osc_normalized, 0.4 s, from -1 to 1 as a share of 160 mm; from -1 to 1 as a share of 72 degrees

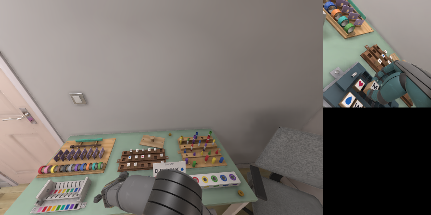R 313 323 69, 0 0 -100, 100 -2 0, 17, tips 13 25 104, 18 54 105, 3 54 105. Base. Camera 28 152 723, 84 -8 -53, -9 -100 0

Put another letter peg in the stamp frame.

[0.000, 0.001, -0.010, 0.000, 0.000, 0.000, 0.94, 0.000, 0.000, 0.000, 0.000, 0.000, 0.000, 0.000, 0.000, 0.000, 0.000, 0.000, 0.000]
